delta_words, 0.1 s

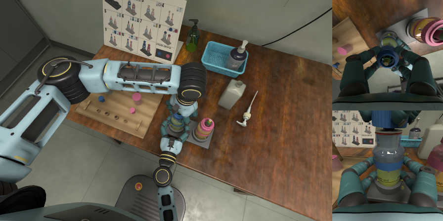R 48 637 234, 25 11 96, 97 0 -25, 52, tips 19 -32 131, 19 36 131, -19 36 131, -19 -32 131. L 53 544 239, -5 100 7, 68 9 -73, 27, tips 19 22 130, 19 -22 131, -19 -22 130, -19 22 130. Base. Camera 711, 1 91 41, 100 -1 0

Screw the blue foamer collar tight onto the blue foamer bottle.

R right 0 tipaway 0 close 15t500527491i500458484m500459485r500537485 L right 2 up 1 near 3 tipaway 6 tipleft 4 close 15t499479492i502535481m502534482r502466482 B500500500
